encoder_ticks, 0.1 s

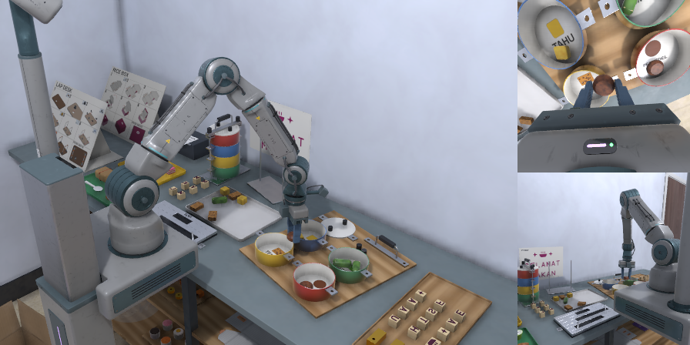R joints 7 42 -27 113 34 33 -27, 472 -221 117, 0 0 -100, -51 -86 0, 41. Torso joints 607. Base. Camera -634 -1107 1091, 64 60 -47, 69 -73 1
2127,2527,1740,3332,2439,2424,1743,41,607,0,0,2048

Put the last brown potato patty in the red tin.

2200,2546,1739,3293,2432,2444,1686,40,607,0,0,2048
